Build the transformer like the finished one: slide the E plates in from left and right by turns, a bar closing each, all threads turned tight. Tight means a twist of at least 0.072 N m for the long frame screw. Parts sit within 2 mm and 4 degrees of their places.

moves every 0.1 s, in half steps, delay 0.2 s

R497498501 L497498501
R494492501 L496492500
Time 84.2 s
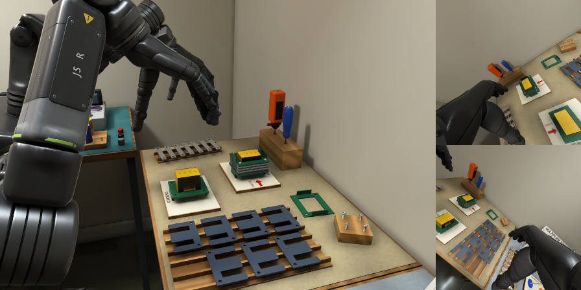C524 R485544378500600500591500541096t515488623i521606624m504606625r487607622l472604602e451557322 L482561474500600500409500458096t515512623i521394624m504394625r487393622l472396602e415535526

R493480500501500498500e497486498 L493478500501500498500e511504497
R491462499e493468496 L491460499e515498495
R491448499e492454495 L491446499e510486492
R491440499e499448502 L493440500e507478485
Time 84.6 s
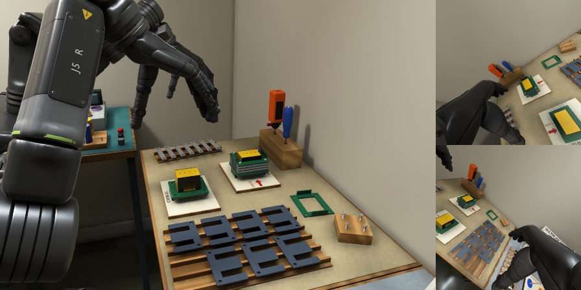C524 R484542378500600500591500541096t515488623i521606624m504606625r487607622l472604602e451556322 L482559474501600501409501458096t515512623i521394624m504394625r487393622l472396602e416536526

R496438500e503448507 L497440501e506476483
R499444502e501450506 L501446503e503474483
R501450503e499456502 L501452503e499472487
R499454502e497460501 L497456501e497472489
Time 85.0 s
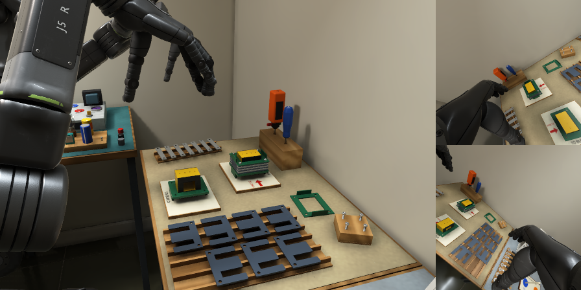C524 R483530377501600501591499541096t515488623i521606624m504606625r487607622l472604602e450546323 L481547474501600501409501458096t515512623i521394624m504394625r487393622l472396602e417532524

R497456501e497462501 L497458501e497474489
R497462501e498466499 L497462501e499476490
R498460503e500464500 L499460502e499476490
R500454504e497458501 L501456503e500472488
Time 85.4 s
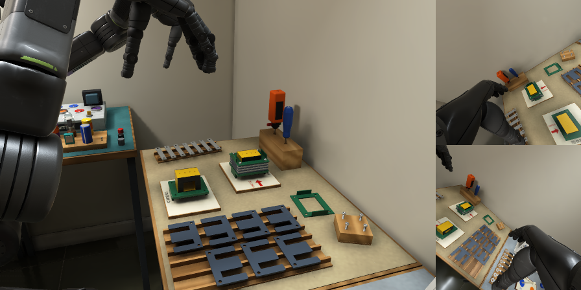C524 R483522377501600501591499541096t515488623i521606624m504606625r487607622l472604602e449537323 L481538474501600501409501458096t515512623i521394624m504394625r487393622l472396602e417526522

R500456504e497458501 L501458503e501476487
R501460503e497462501 L501462503e504482486
R501466503e497466498 L501468503e509490486
R501478503499500502500e494474494 L500482504499500502500e509500489
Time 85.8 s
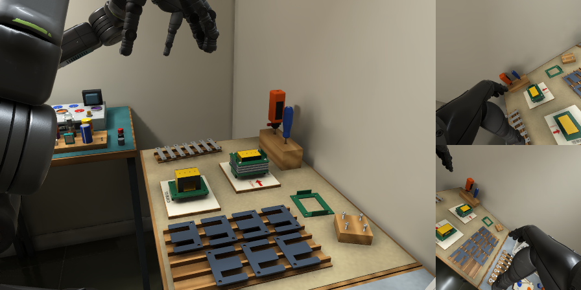C524 R484514377500600501591499541096t515488623i521606624m504606625r487607622l472604602e449529324 L482531474501600501409501458096t515512623i521394624m504394625r487393622l472396602e417521520

R501492503 Le510510492
L499500502
hold
L497494501
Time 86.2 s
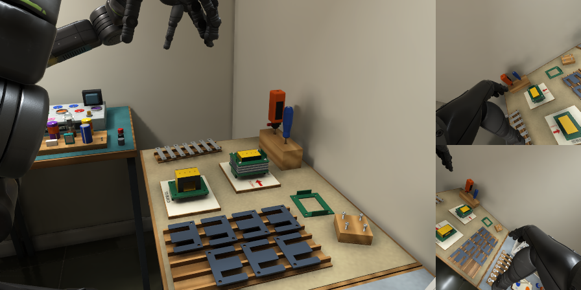C524 R484511378499600500591500541096t515488623i521606624m504606625r487607622l472604602e449524323 L482528474500600500409500458096t515512623i521394624m504394625r487393622l472396602e418521518

hold
hold
Lt500503499i500496498m500499499
Lt499510495i500489494m500492496r500496498l500498499
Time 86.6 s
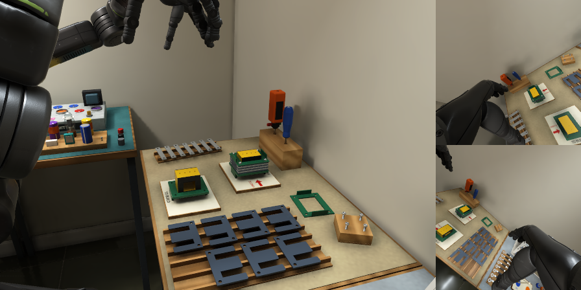C524 R485511378500600500591500541096t515488623i521606624m504606625r487607622l472604602e449524323 L482528474500600500409500458096t515512623i521394624m504394625r487393622l472396602e419521517

Lt499517490i500483489m500488492r500492495l499493495
Lt502519487i500478485m500481487r500483489l499487490
Lt500514488i500485487m500487489r500481486l499486487
Lt502508493m500490493l498486486
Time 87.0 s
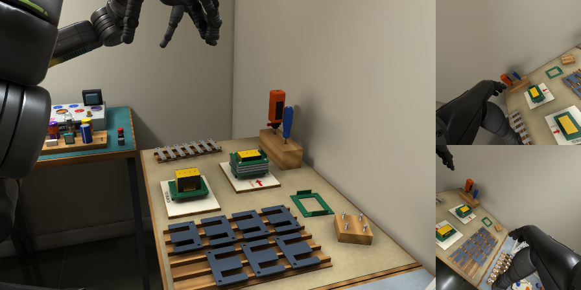C524 R485511378500600500591500541096t515488623i521606624m504606625r487607622l472604602e449524323 L482528474500600500409500458096t514525616i521382618m504385619r487387618l472392600e418521517

Lt500504496m500494495r500493494
Lt500501498r500497497
R496500502 L497500501i500499499l499497496
R496520502 L499510494501508498500l499497497e495498508
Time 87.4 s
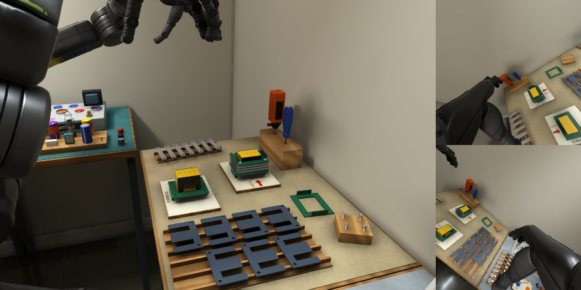C524 R485511378500600500591500541096t515488623i521606624m504606625r487607622l472604602e449524323 L482528474500600500409500458096t516536607i521371608m504371609r487370606l470378587e418521517

R496546502 L499524487499516497500e494498513
R497578501 L498538477499526497500e487500525
R499600502 L500552469499534497500l500499499e489508526
R498610503501500498500 L501556468499538497500e490508524
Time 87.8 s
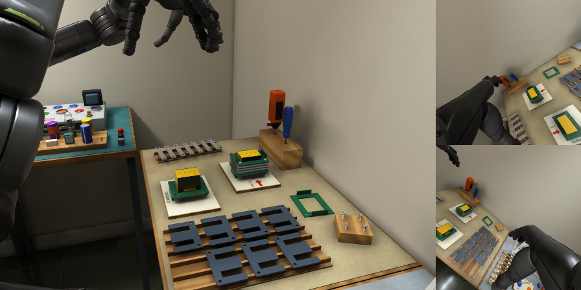C524 R485517378500600500591500541096t515488623i521606624m504606625r487607622l472604602e447526321 L483531473501600501406501465096t515536606i521370607m504370608r487369604l469375584e418521519

R498612503 L501560468499538497500e496522521
R498616503 L500560467499540497500
R498614503 L501560465499540497500
R498604503 L502558466499540497500
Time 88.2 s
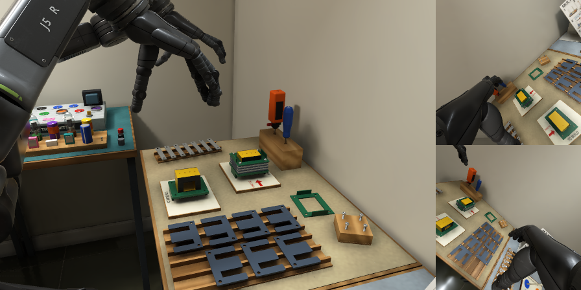C524 R485539378500600500591500541096t515488623i521606624m504606625r487607622l472604602e439537313 L483543466502600501401502490096t515536606i521370607m504370608r487369604l469375583e415523524

R498590503 L502558466499538497500
R499556502 L502554471499534497500
L502546475499530497500
L500530486499520497500
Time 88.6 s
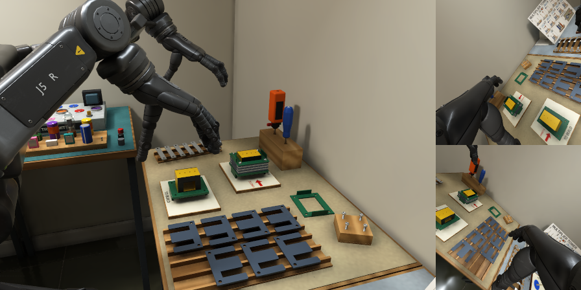C524 R485559379500600500591500541096t515488623i521606624m504606625r487607622l472604602e429544307 L484555459504600500401504516096t515536606i521370607m504370608r487369604l469375583e417533526

R498496503
hold
hold
hold
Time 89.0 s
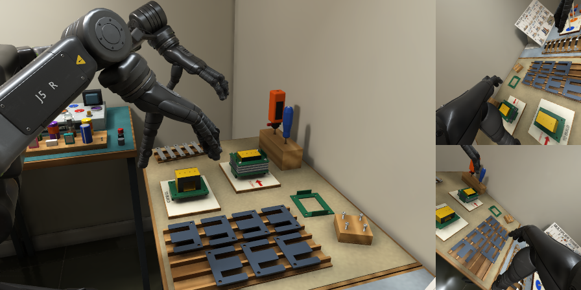C524 R485561379500600500591500541096t515488623i521606624m504606625r487607622l472604602e428545306 L485560456505600499404505528096t515536606i521370607m504370608r487369604l469375583e417538527

hold
hold
R497494501 L496496502
R496494502498500499500
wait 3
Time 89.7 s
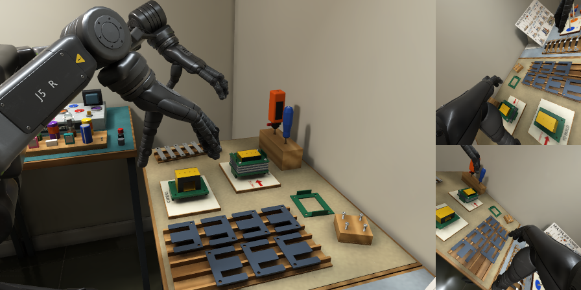C524 R485560379501600500591500541096t515488623i521606624m504606625r487607622l472604602e428545306 L484560456505600499404505528096t515536606i521370607m504370608r487369604l469375583e417538527

B500500496
B501499484
B501498466
B501497450
B502496439
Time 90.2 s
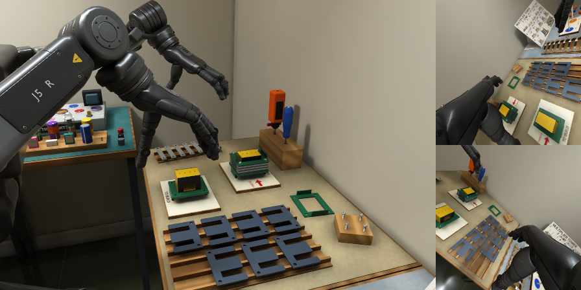C524 R484560377501600500592500540096t515488623i521606624m504606625r487607622l472604602e426545305 L485560454505600499404505529096t515536606i521370607m504370608r487369604l469375583e419538526

B502496435
B502496438
B501497449
L497496505500500500500 B501498464
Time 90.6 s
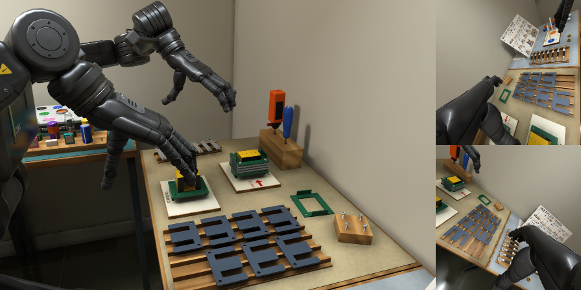C524 R475560356501600500597500524096t515488623i521606624m504606625r487607622l472604602e406545295 L489560432505600498411505545096t515536606i521370607m504370608r487369604l469375583e436538514

B501499482
hold
R501498503
hold
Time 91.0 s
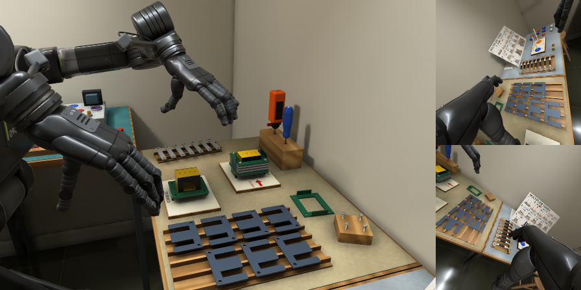C524 R467560343501600500599499513096t515488623i521606624m504606625r487607622l472604602e392545291 L489560418504600498416505555096t515536606i521370607m504370608r487369604l469375583e446538505

hold
hold
L497490493500508500500t500496504i500505504m500504504r500504504l501504505
L497482486498518499500t500490509i500511509m500510509r500510508l503509510
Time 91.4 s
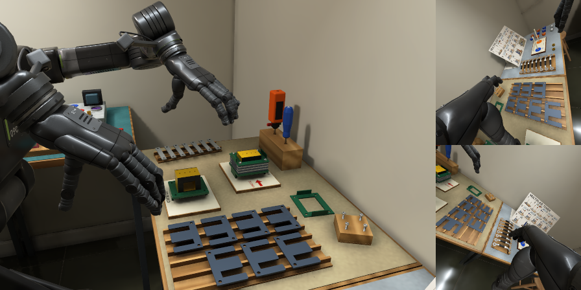C524 R468560344501600500599500513096t515488623i521606624m504606625r487607622l472604602e392545291 L489560418504600498416505554096t515536606i521370607m504370608r487369604l469375583e446538505

L493474477498530499500t500489509i500512510m500512510r500512510l502510511
L492476471498536499500t500491507i500507506m500505504r500507506l501505505
L492480467498538499500t500495504i500505504m500505504r500504503l500504503
L492490467497538498500t500498502i500504502m500503501r500503502
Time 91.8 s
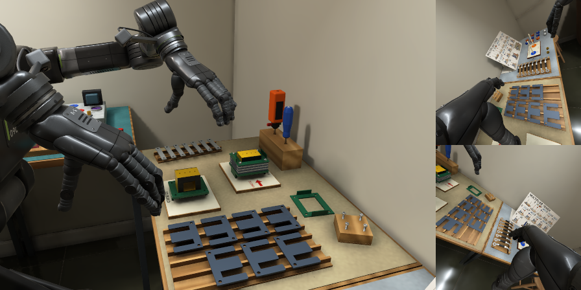C524 R467560344501600500599500513096t515488623i521606624m504606625r487607622l472604602e392545291 L489557415504600497422505563096t515528613i521379615m504378616r487378612l471383592e446538504

L492500467497540498500t500507496i500502501
L494514468497538498500t500502498m500501501r500501501
L495544471498534499500t500499500
L495574478498528499500
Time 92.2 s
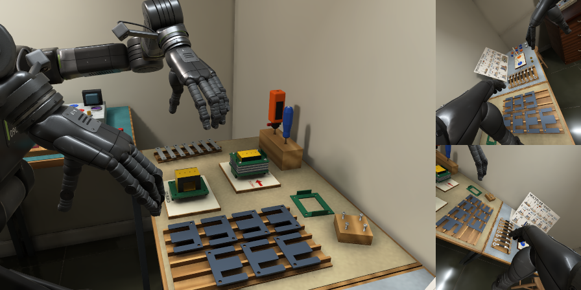C524 R467560344501600500599500513096t515488623i521606624m504606625r487607622l472604602e392545291 L488555408504600495442507581096t515524617i521385618m504383619r487383616l471387595e447540499

L495598485498520499500t500495503i500502501m500502501e500560500
L496608491498512499500t500501500i501500500m500501500l501500501
L497614493500510500500t500500501i500499500
L497614493500510500500t500500499i500499499
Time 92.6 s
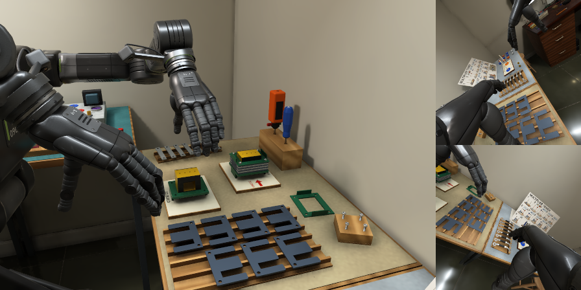C524 R467560344501600500599500513096t515488623i521606624m504606625r487607622l472604602e392545291 L487568403503600493459508591096t515523617i521384618m504383620r487383616l471387595e448549497

L497612493498508499500t500499500
L497612493498508499500l500499500
L497614493500508500500e486558491
L497610493500510500500e485552490
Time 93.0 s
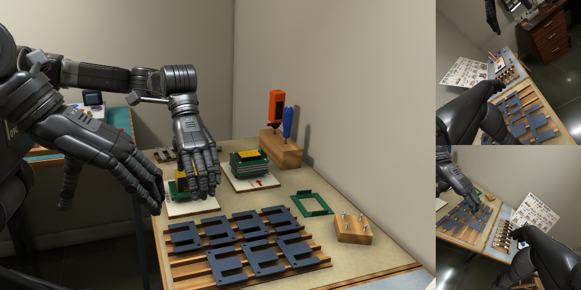C524 R467560344501600500599499513096t515488623i521606624m504606625r487607622l472604602e392545291 L487591401503600493465508593096t515522617i521384618m504384620r487383616l472387596e446562497

L496596495498508499500
L498574496498506499500
L498540499
L497516501
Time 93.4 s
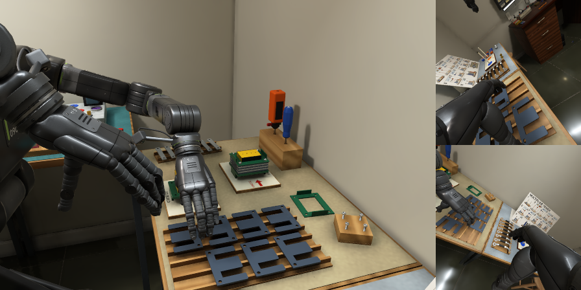C524 R467560344501600500599500513096t515488623i521606624m504606625r487607622l472604602e392545291 L487612400502600492471508595096t515522618i521384618m504384620r487383616l473388596e443573496

L499500502
hold
hold
hold
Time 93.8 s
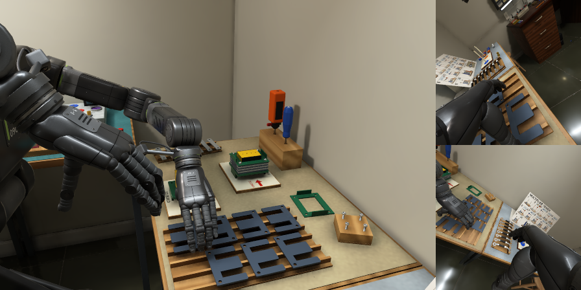C524 R467560344501600500599500513096t515488623i521606624m504606625r487607622l472604602e392545291 L486618400503600492472508596096t515522618i521384618m504384620r487383616l473388596e442576495

Li500506504m500508505
Li500514505m500514504
Li500516505m500515503
Li500516504m500515502
Li500511503
Lm500506501
